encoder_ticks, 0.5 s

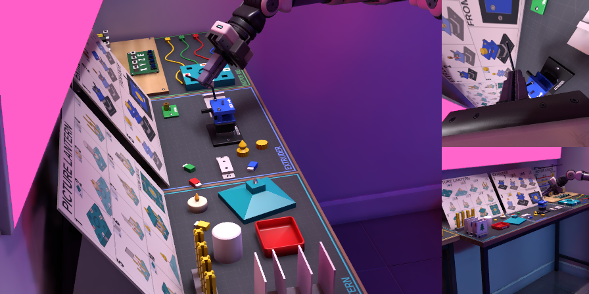R joints 78 76 -89 121 80 -45 89, 768 2 115, 59 55 -60, -43 -41 -80, 3. Torso joints 589. Camera 614 1486 763, 8 -87 -48, -100 -5 -7
2932,2917,1039,3424,2953,1538,3059,3,589

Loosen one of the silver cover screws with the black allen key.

2988,2858,1007,3449,2919,1620,3027,0,589
